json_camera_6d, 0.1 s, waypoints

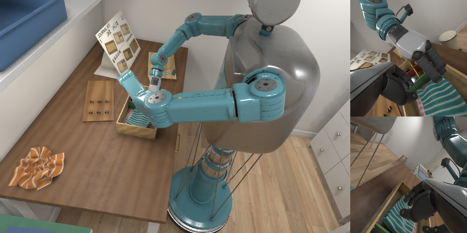R -110 -62 1106, -17 79 59, -14 57 -81, 19, tips 15 30 124, 21 64 125, 4 64 125. L -189 -78 1103, -14 70 70, -12 69 -72, 18, tips 15 -30 125, 21 -63 126, 4 -63 125. Base. Camera 853, 14 -70 -70
{"right": {"position": [-0.110, -0.062, 1.106], "rotation": [0.977, 0.214, -0.012, -0.136, 0.571, -0.810], "gripper": 0.019, "thumb": [0.015, 0.030, 0.124], "index": [0.021, 0.064, 0.125], "middle": [0.004, 0.064, 0.125]}, "left": {"position": [-0.189, -0.078, 1.103], "rotation": [0.984, 0.179, 0.012, -0.116, 0.689, -0.715], "gripper": 0.018, "thumb": [0.015, -0.030, 0.125], "index": [0.021, -0.063, 0.126], "middle": [0.004, -0.063, 0.125]}, "base": [0.000, 0.000, 0.000]}

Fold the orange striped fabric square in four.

{"right": {"position": [-0.109, -0.064, 1.084], "rotation": [0.977, 0.212, -0.015, -0.140, 0.589, -0.796], "gripper": 0.019, "thumb": [0.015, 0.030, 0.124], "index": [0.021, 0.064, 0.125], "middle": [0.004, 0.063, 0.125]}, "left": {"position": [-0.188, -0.078, 1.080], "rotation": [0.984, 0.177, 0.017, -0.111, 0.688, -0.717], "gripper": 0.018, "thumb": [0.015, -0.030, 0.125], "index": [0.021, -0.063, 0.126], "middle": [0.004, -0.063, 0.125]}, "base": [0.000, 0.000, 0.000]}
